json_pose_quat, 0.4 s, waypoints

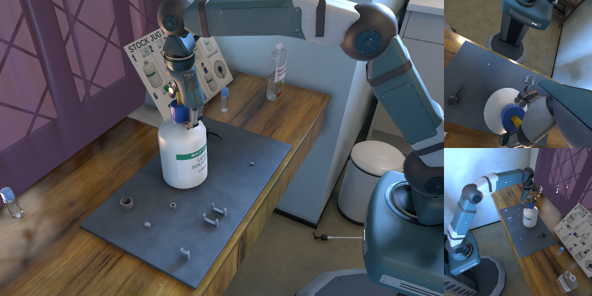R 636 46 234, 53 -28 -80, -70 38 -60, 65, tips 15 7 124, 24 88 125, 6 87 125. Base. Camera 251 712 721, 30 -72 -63, -92 -38 0
{"arm": {"position": [0.636, 0.046, 0.234], "rotation": [0.165, -0.486, 0.814, -0.273], "gripper": 0.065, "thumb": [0.015, 0.007, 0.124], "index": [0.024, 0.088, 0.125], "middle": [0.006, 0.087, 0.125]}, "base": [0.000, 0.000, 0.000]}

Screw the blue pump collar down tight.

{"arm": {"position": [0.636, 0.045, 0.234], "rotation": [0.219, -0.650, 0.690, -0.232], "gripper": 0.051, "thumb": [0.015, 0.014, 0.124], "index": [0.024, 0.081, 0.125], "middle": [0.006, 0.080, 0.125]}}
